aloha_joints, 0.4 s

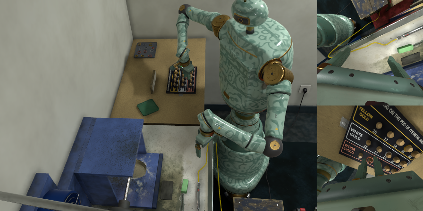R joints 79 80 -111 138 -141 89 21, 235 -326 67, -13 -5 -99, 28 -96 1, 20. L joints 47 48 -44 115 118 -138 35, 415 263 139, 0 0 -100, 93 37 0, 110. Torso joints 383. Base. Camera 851 1018 1358, -20 -67 -72, -92 38 -10
[0.829, 0.837, -0.769, 2.005, 2.053, -2.411, 0.605, 1.00, 1.377, 1.391, -1.930, 2.412, -2.459, 1.554, 0.362, 0.18, 0.383, 0.000, 0.000, 0.000]

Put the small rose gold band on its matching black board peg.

[0.829, 0.838, -0.770, 2.007, 2.053, -2.411, 0.606, 1.00, 1.313, 1.448, -1.968, 2.458, -2.538, 1.508, 0.397, 0.00, 0.383, 0.000, 0.000, 0.000]
